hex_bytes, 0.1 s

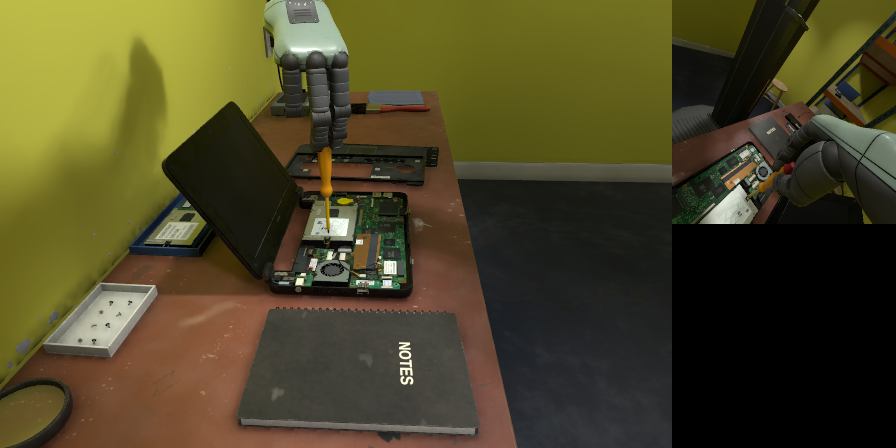R -22 192 571, 0 100 -7, 20 -7 -98, 4, tips 20 45 148, 30 66 149, 7 69 149, -14 52 67. Camera 359, -2 49 87, 100 4 0

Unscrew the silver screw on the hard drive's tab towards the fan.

7FE8057F58047F18ECFFF800800800800800800800800800800800800
